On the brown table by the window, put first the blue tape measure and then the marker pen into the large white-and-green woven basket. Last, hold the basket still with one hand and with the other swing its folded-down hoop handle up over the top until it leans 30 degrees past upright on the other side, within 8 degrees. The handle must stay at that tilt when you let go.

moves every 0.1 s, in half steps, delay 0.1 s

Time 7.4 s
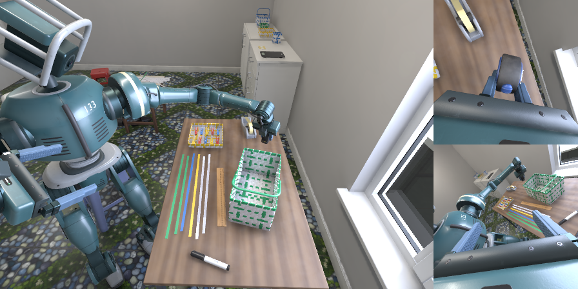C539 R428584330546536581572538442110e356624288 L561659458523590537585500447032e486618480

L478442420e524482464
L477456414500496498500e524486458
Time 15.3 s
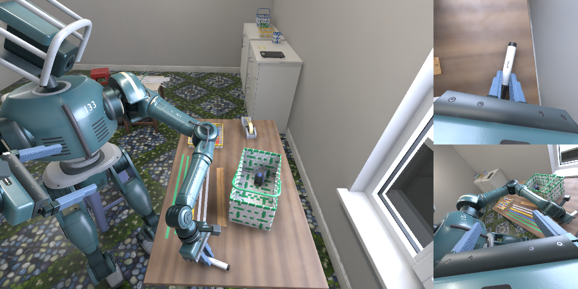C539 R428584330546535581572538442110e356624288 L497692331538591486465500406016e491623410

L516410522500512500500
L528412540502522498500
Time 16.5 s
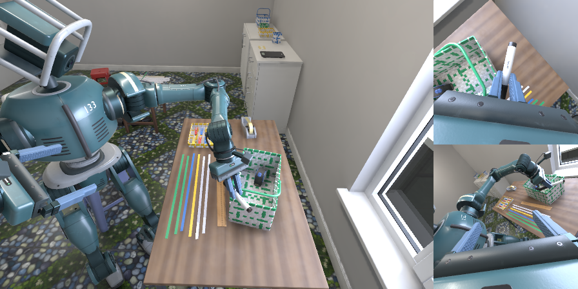C539 R428584330546535581572538442110e356624288 L518645363524591465415502447016e499600457

L542500562502538498500
L542510564504538498500
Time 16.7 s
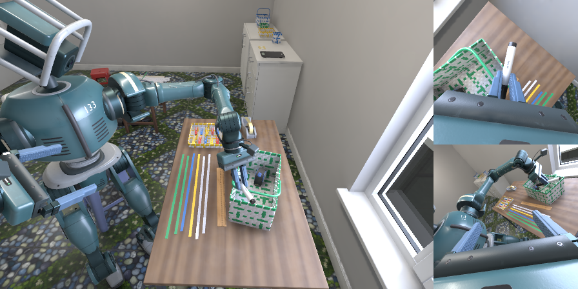C539 R428584330546535581572538442110e356624288 L523643370520591462409503459016e497600464

L542514566504538500500
L542516564502538500500
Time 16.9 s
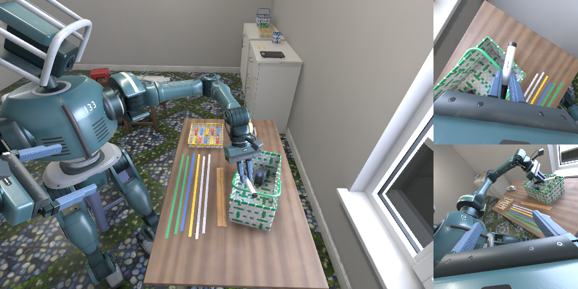C539 R428584330546535581572538442110e356624288 L528644377515591461404504473016e495600469

L542518566502538498500
L540518564502536498500
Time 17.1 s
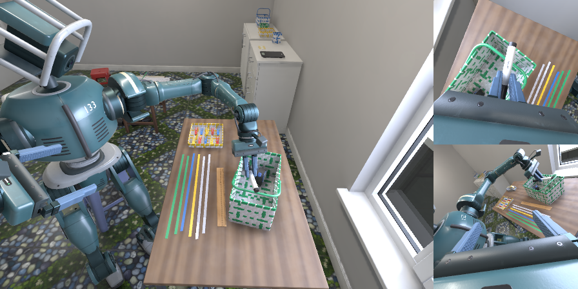C539 R428584329546535581572538442110e356624288 L532646384509591459401504487016e493601473

L538516560502534498500
L532514550502530498500
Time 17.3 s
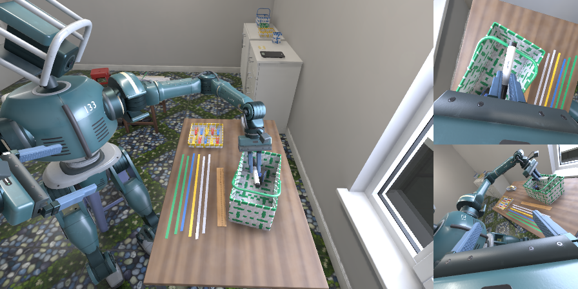C539 R428584330546535581572538442110e356624288 L537648391504591459400505501016e492601475

L518508530502518500500
hold
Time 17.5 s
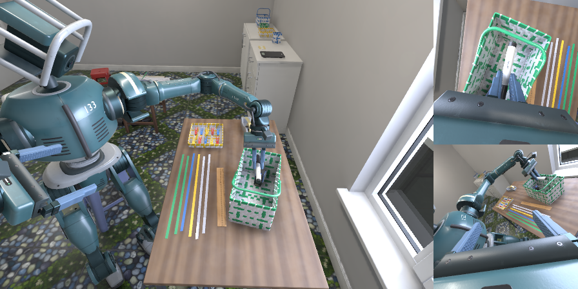C539 R428584330546535581572538442110e356624288 L540649397500591459401506512016e491601476

L500500500500502498500
hold
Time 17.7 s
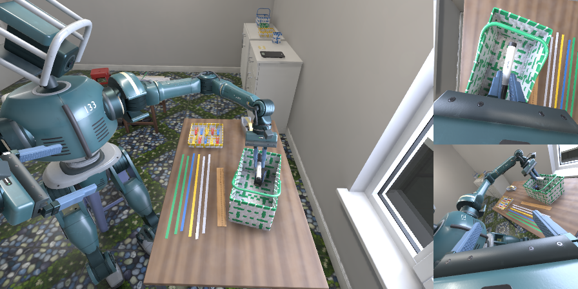C539 R428584330546535581572538442110e356624288 L541649398499591459401505515016e491601476

L500500500500500500500
L500506498
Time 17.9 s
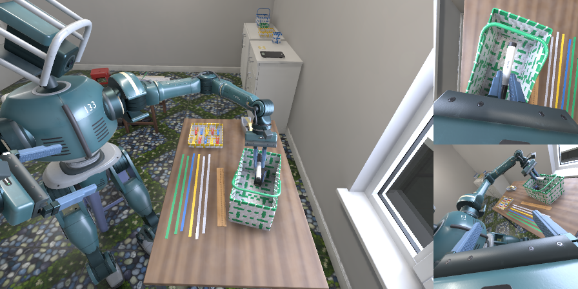C539 R428584330546535581572538442110e356624288 L541649398499591459401506515016e491601476

L500532490
L500562480
